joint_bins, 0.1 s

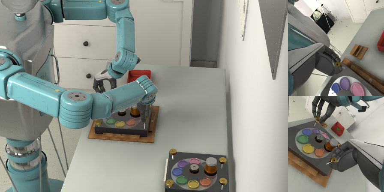R joints 95 29 -98 84 113 -51 -46, 517 -49 72, 0 -1 -100, 1 100 -1, 16, tips 15 31 124, 24 62 125, 7 63 125. L joints 101 14 -108 96 122 -92 -123, 351 80 73, 1 1 -100, 94 -35 1, 16, tips 15 -30 124, 24 -60 125, 6 -63 125. Torso joints 270. Base. Camera 690 -1465 1150, -10 82 -57, 99 12 -1

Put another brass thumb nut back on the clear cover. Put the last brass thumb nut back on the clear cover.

127 128 128 128 128 129 127 5 128 128 128 128 128 128 128 128 128 127 128 128 128 127 128 128 3 128 128 128 128 128 128 128 128 128 128 128 128 128
